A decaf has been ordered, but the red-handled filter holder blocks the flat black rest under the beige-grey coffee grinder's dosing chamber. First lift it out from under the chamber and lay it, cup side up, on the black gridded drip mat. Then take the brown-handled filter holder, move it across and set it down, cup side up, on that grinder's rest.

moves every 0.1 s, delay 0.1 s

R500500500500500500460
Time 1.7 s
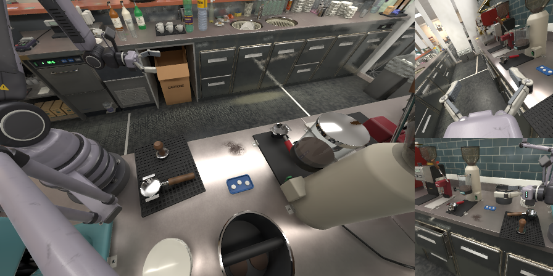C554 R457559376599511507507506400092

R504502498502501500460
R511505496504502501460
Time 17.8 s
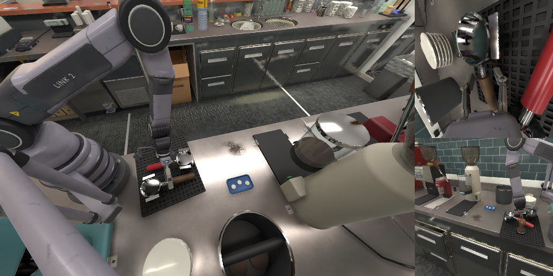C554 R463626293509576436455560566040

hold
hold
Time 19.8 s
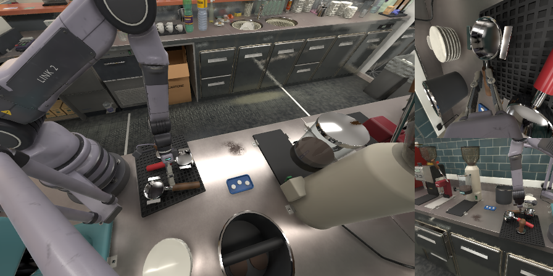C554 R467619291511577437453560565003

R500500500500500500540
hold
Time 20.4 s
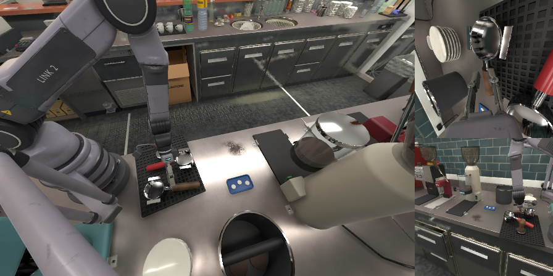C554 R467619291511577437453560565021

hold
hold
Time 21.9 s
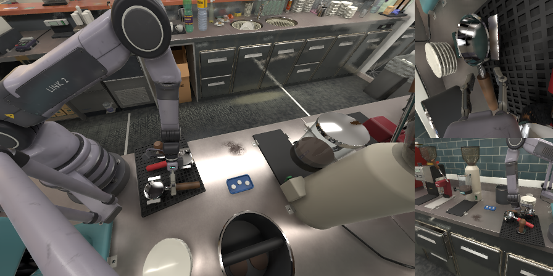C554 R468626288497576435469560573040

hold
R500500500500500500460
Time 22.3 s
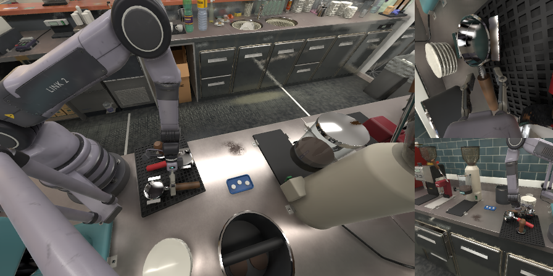C554 R467626288497576436469560573039

hold
hold
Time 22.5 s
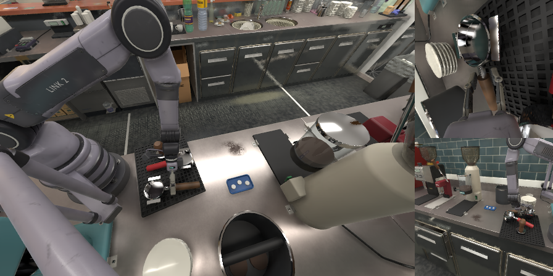C554 R467626288497576435469560573025

hold
hold
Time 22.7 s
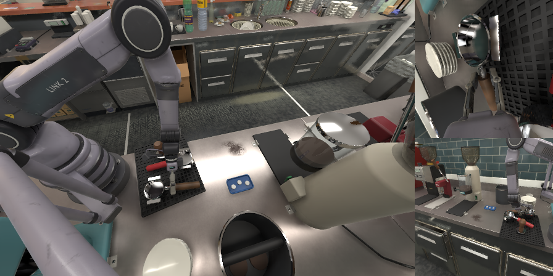C554 R467626288497576435469561573024

hold
hold
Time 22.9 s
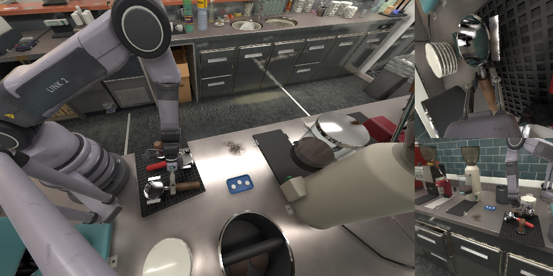C554 R467626288497576435469561573024

R500496500
R501491501501499500500
R504485501500498500500
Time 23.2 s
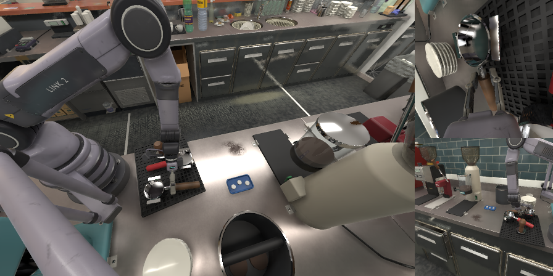C554 R467626288497576436469560573024

R506483501500497501500
R507484502500496501500
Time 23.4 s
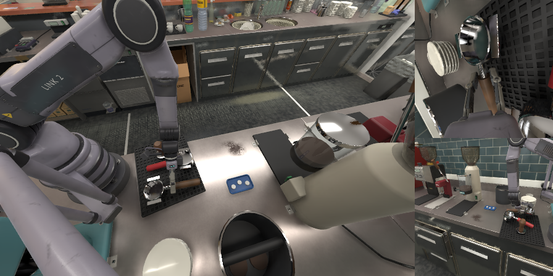C554 R468623288498577436468560573024

R507489502499497500500
R505494501499498500500
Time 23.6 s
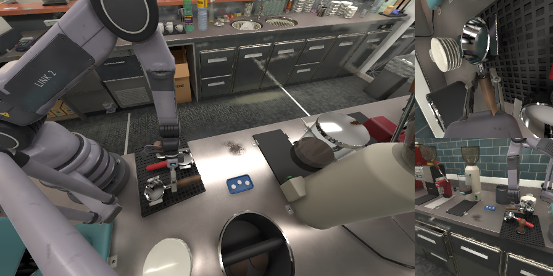C554 R469620288499577436466560573024

hold
hold
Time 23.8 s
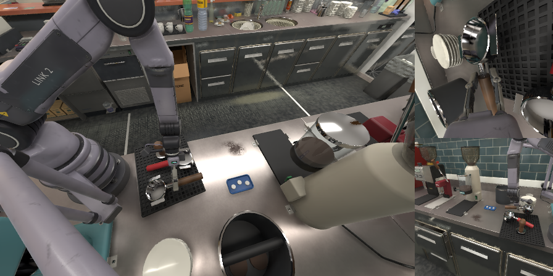C554 R471618289500577436464560571024

hold
R504498501499498502500
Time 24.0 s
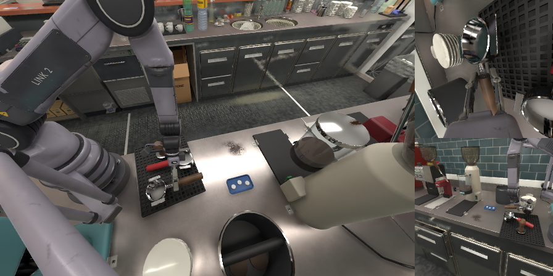C554 R471618289501577436464560571024

R509498502498495504500
R518497504496491505500
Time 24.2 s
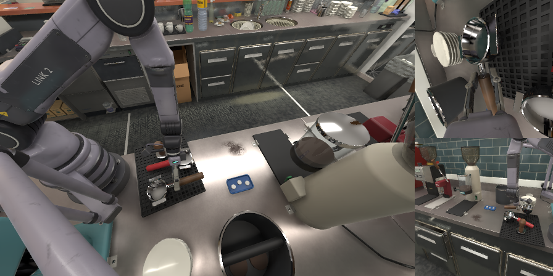C554 R472618289501576435461560570024

R526495506495488506500
R536494510495485506500
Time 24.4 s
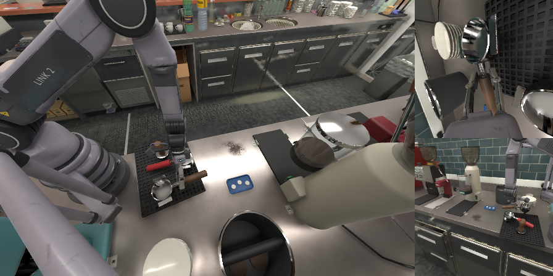C554 R477617290503574433453561565024

R544493514496483505500
R547493517498483502500
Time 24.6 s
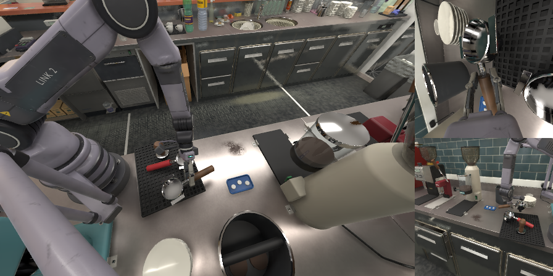C554 R486616292508572431443560556024

R548495520500483500500
R550496523500483500500
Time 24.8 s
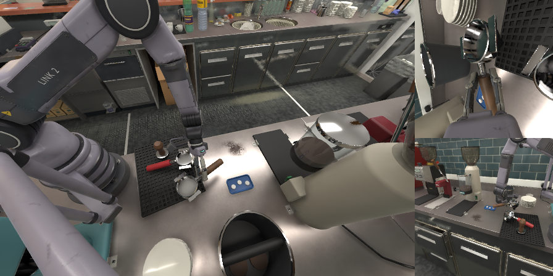C554 R494615295514571431438560550024

R549497523500483500500
R548497524500483500500
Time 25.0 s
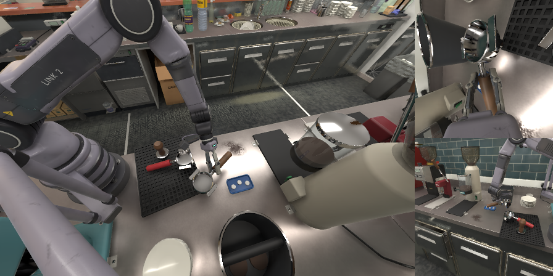C554 R508615301524571434430560539024

R548498524500482500500
R549499524500482499500
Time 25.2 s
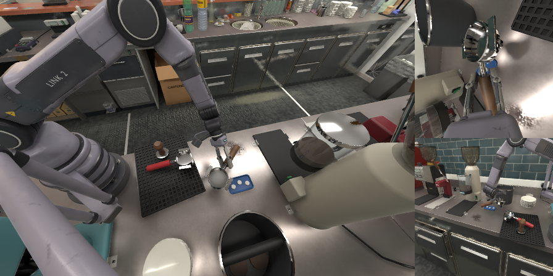C554 R515615305530572437427560533024

R548500524500482499500
R546501524500483500500
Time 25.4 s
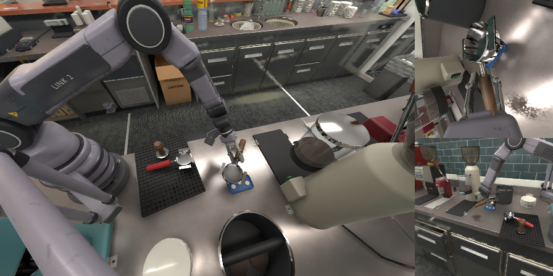C554 R529615312541572444422560520024

R542502521500485500500
R532502515500488499500
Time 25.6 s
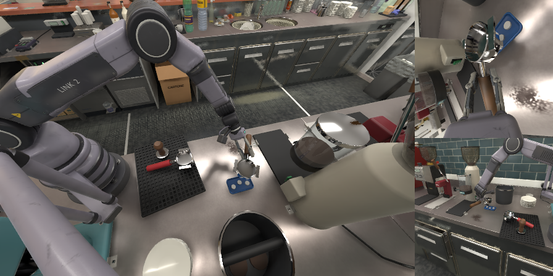C554 R539615317547572449420559510024

R521502510500491499500
R510501505
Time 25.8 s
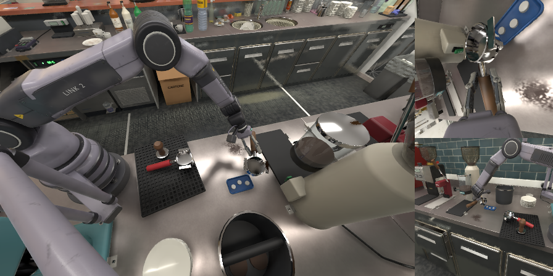C554 R545616319552572453420560503024

hold
hold
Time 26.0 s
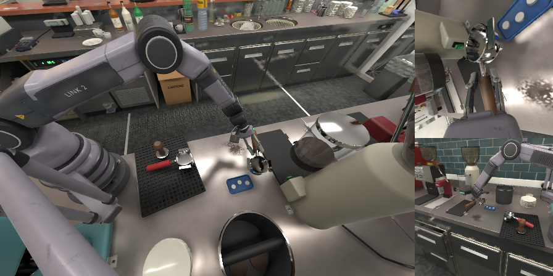C554 R547617320553572454420560502024

R502497501499497500500
R505495502499494500500
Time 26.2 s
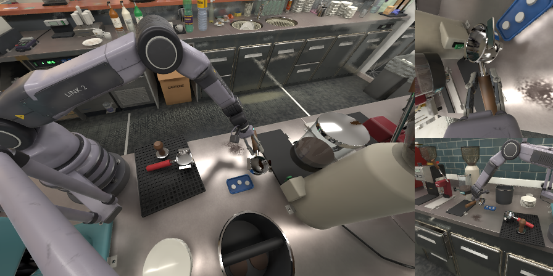C554 R547617320553572454420560502024

R509494503500490500500
R514495504500486501500
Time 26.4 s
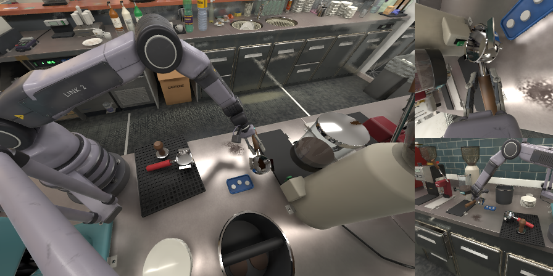C554 R548616321556572458420560496024

R521499503499484502500
R528504501499483503500
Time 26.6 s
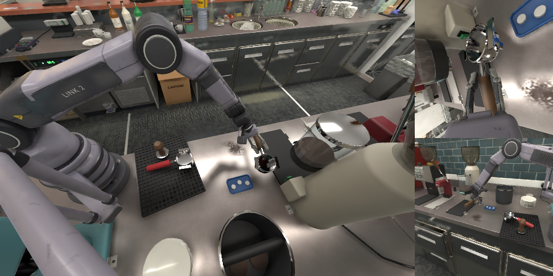C554 R552615322559572465420559487024

R534507500500484502500
R538508501500486499500
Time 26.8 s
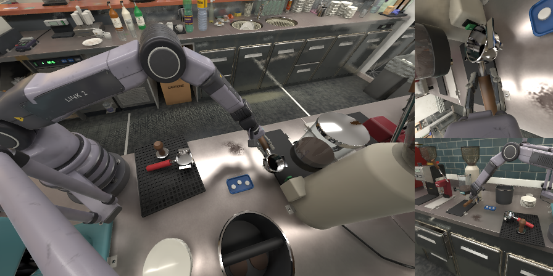C554 R559617322561574472421557476024

R537508503499489497500
R532507505499492496500
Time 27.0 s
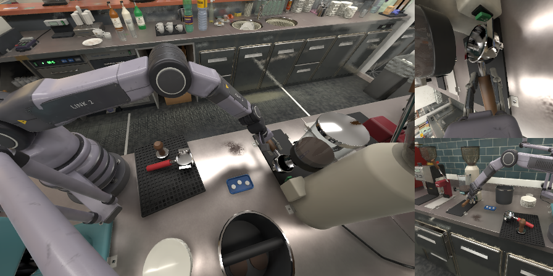C554 R566618322564574477424557470024

R522507508500494497500
R511508510
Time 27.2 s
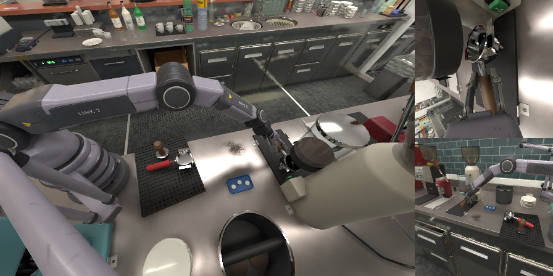C554 R574621323568572482428559464024

R505508510501498499500
R502508509
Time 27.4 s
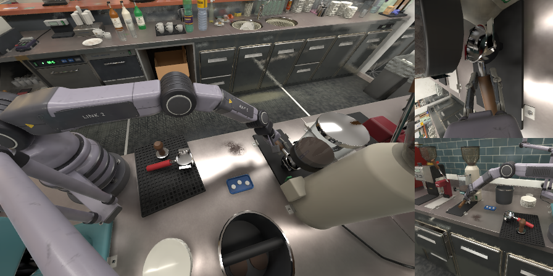C554 R576622325568571483429560463024

R502507507
R501507507
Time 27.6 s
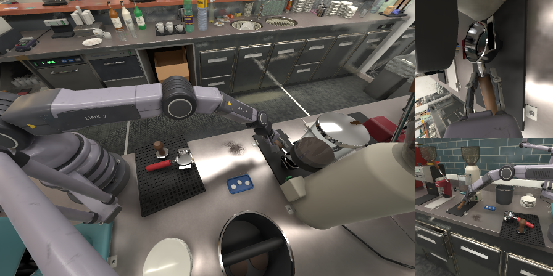C554 R576624327569571484430560463024

R501506506
R501506505501500501500
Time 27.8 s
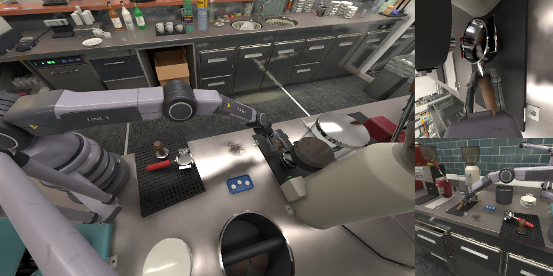C554 R577626329569571484429560463024

R501503503
hold
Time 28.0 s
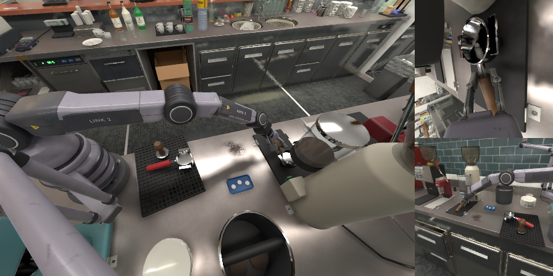C554 R577627329568571485429560463024

hold
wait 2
R500500500500500500516
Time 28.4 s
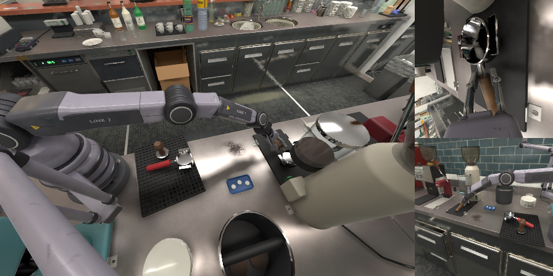C554 R577627330568571485429560463024

hold
hold
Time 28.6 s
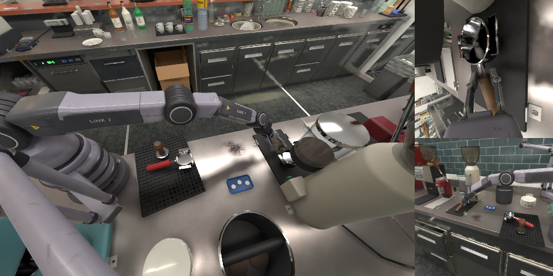C554 R577627330568571485429560463025

hold
hold
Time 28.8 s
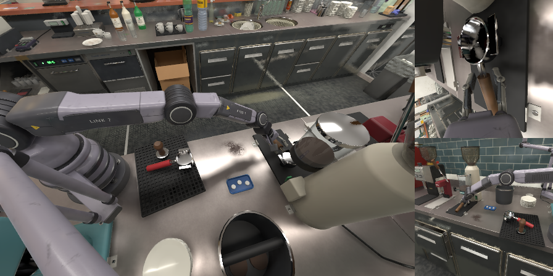C554 R577627330568571485429560463039

hold
hold
R498498500
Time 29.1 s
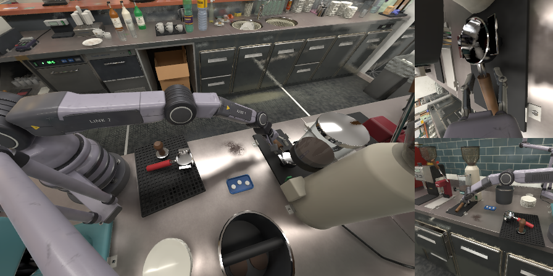C554 R577627330568571485429560463040

R495495501
R492491503500500501500
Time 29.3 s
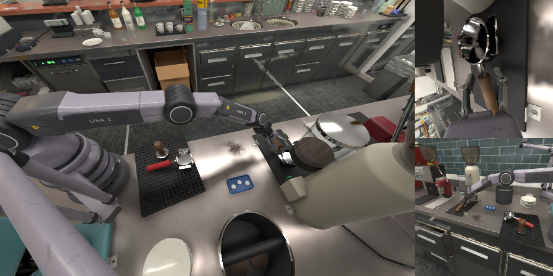C554 R577626330568571485429560463040

R488486503500500501540
R480477505500500501540
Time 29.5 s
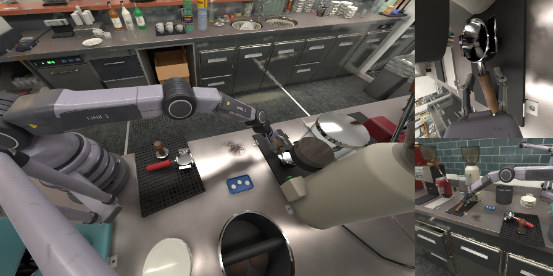C554 R575625330568572485429560463040

R474467506500500501540
R473462506500500500540
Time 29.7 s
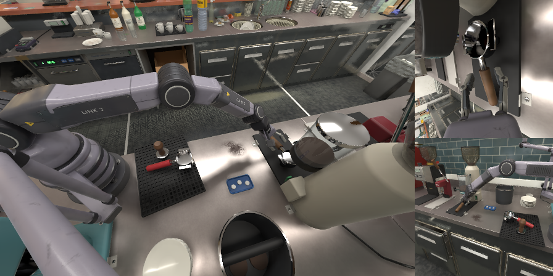C554 R571620331568572485429560463046

R475463505500500500539
R481471504
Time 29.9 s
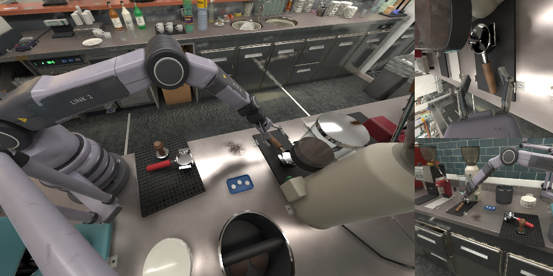C554 R565611332568572485429560463062

R488480502500501500500
R494490500
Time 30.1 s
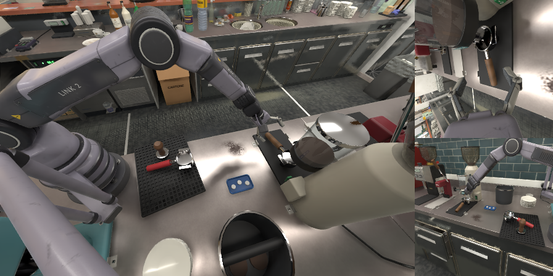C554 R561604333568572485429560463079

R498498500500500500500
R500501500
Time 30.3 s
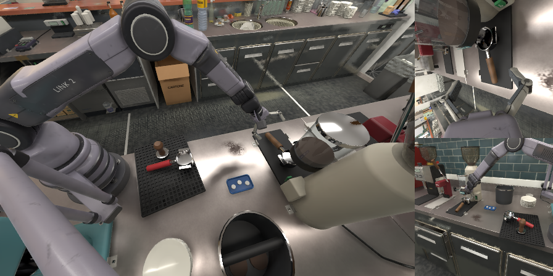C554 R559602334568572485429560464092

hold
hold
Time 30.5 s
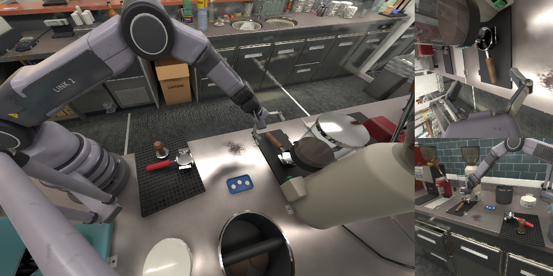C554 R559602334568572485429560463092

R500500500
hold
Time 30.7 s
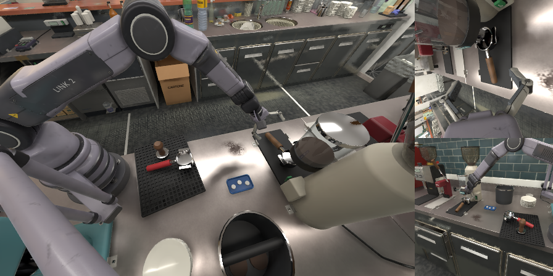C554 R559602334568572485429560463092

hold
hold
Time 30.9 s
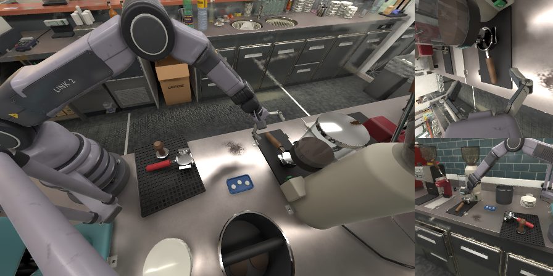C554 R559602334568572485429560463092

hold
hold
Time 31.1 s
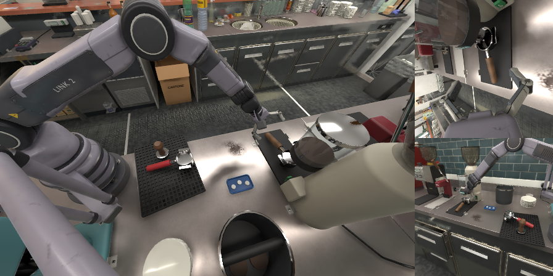C554 R559602334568572485429560463092

done
